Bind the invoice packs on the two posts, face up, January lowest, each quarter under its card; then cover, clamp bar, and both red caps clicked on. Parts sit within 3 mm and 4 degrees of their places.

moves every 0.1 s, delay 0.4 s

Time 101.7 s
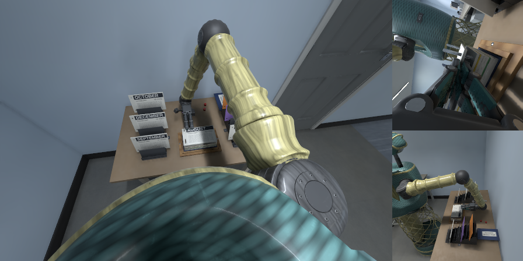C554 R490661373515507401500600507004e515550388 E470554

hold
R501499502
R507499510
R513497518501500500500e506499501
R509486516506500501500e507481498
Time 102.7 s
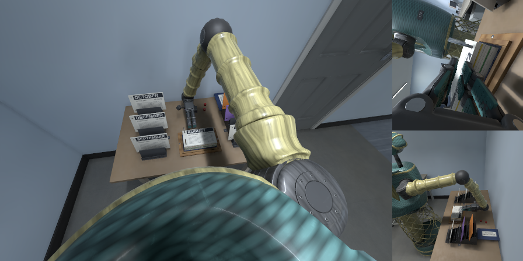C554 R493660377514508401499600508013e518547387 E470554

R480471491518500503500
R476474489518500503500e493450470
R472478488517500503500e487455468
R468481487517500503500e486460468
R464486486517500503500
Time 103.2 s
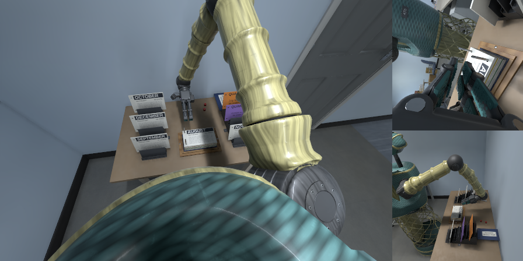C554 R487641376514540409494592540013e520516378 E470554

R460490484518500503500
R456495483518500502500
R453498482517500503500
R453501482516500503500e467482467
R453502482516500503500e464485464
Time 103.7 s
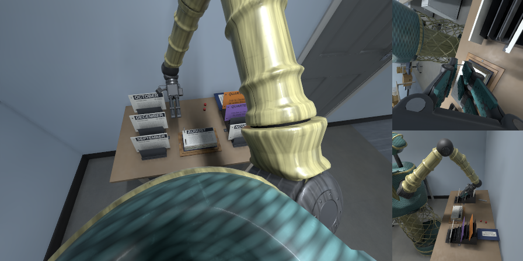C554 R474630370511566426490575565013e514492361 E470554

R452503482516500503500e464488463
R453504482515500503500e464490462
R457510482514500503500
R464516483512500503500
R478519487508501502500
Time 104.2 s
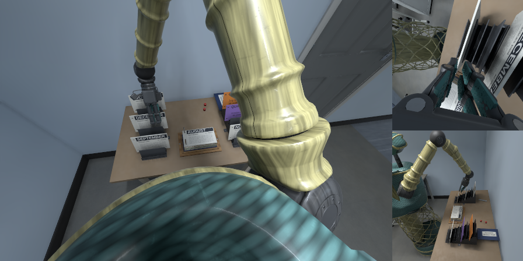C554 R446629360508588453486547587013e496480342 E470554

R490519491
R498512496501500501500
R500504499
hold
hold
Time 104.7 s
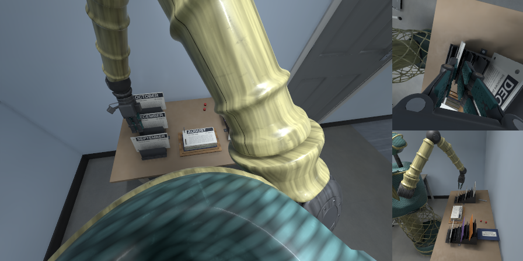C554 R426635351504597475485525596013e478479326 E470554

hold
hold
R501500500
R501500500
hold
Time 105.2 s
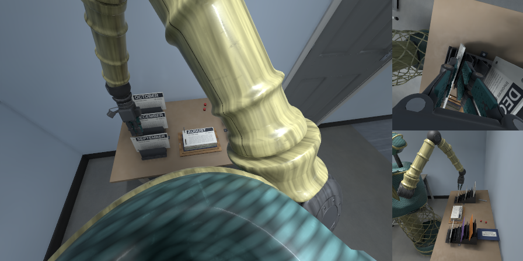C554 R425638350504597476485524596013e476481326 E470554

hold
R501509498
R501517496
R500519496
R500515497
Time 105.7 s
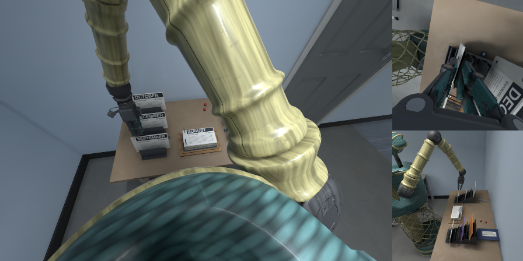C554 R425638350504597476485524596013e476481326 E470554

R501508498
hold
hold
R499499500500500500487
hold
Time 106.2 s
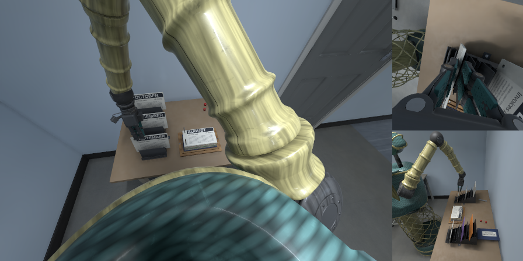C554 R426646348504597476485524596013e473485329 E470554

R500500499
hold
hold
hold
R501487504e504492493
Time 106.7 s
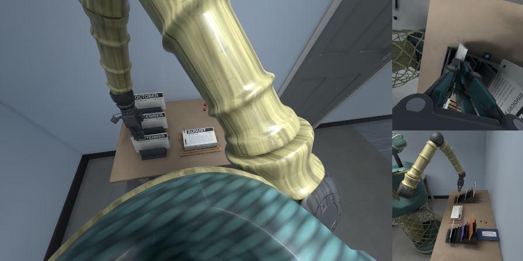C554 R426646348504597476485524596005e473485329 E470554

R502472508
R506460511
R511455513
R517454515498499499500
R523458515496500499500
R532470514490500498500e535489513
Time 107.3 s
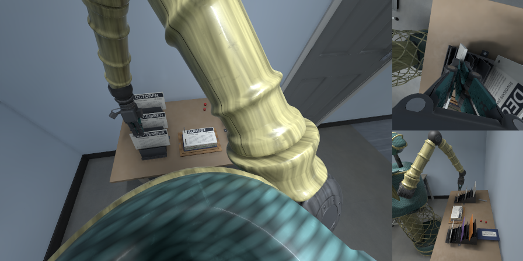C554 R426638350503597476485524596005e476482327 E470554

R541482512485500497500e536499528
R544490512483500497500e537506536
R546493512482500497500e535511537
R545494510481500496500
R545494510482500496500
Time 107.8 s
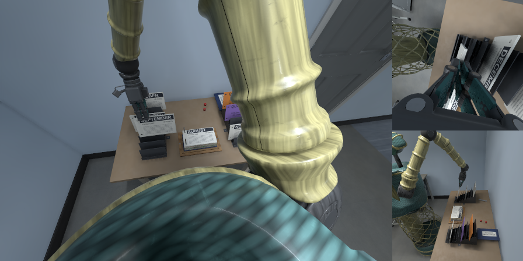C554 R440617358505594466485534593004e493470327 E470554

R544495511482500497500
R544497510482500497500
R539501509482499496500e518522528
R532506508483499497500e511526528
R524513507484500497500
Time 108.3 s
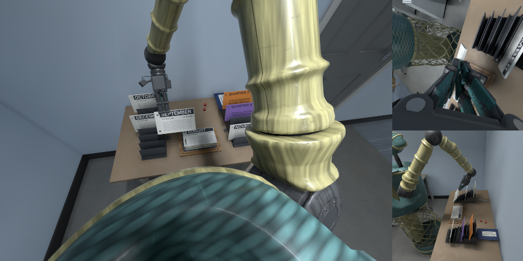C554 R464614364509578438488563577004e513476345 E470554

R519519506485500497500
R514524505485500497500
R509527504486500497500
R507529503487500498500
R506529503487500498500
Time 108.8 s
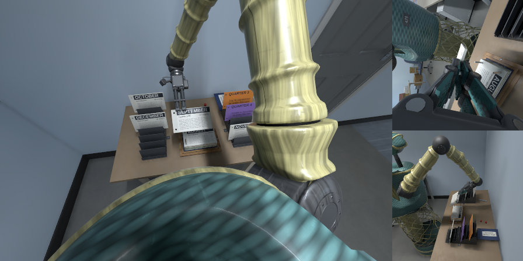C554 R482617368512554417492584553004e524488360 E470554

R506530503487500498500
R505530503487500498500e491546520
R505530503487500498500e491547518
R505528503487500498500e493547516
R505524502489500498500
